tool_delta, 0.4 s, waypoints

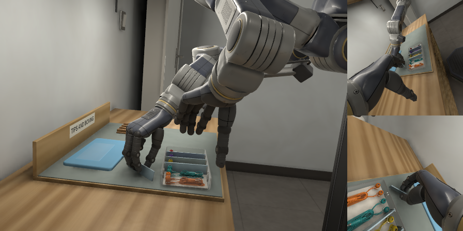R -53 279 736, -7 100 -6, -80 -10 -59, 9, tips 15 35 125, 24 59 126, 6 59 126, -9 40 66, -21 39 59. L 75 168 578, -6 98 19, 30 20 -93, 96, tips 15 12 123, 21 -106 124, 4 -106 125, -13 -107 122, -28 -104 102. Base. Camera 313, 2 21 98, 100 -8 0

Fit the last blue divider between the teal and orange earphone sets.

R500500499500500500498t500503500i500497500m500497500r500500500l500500500 L500500500500500500500 B500501500
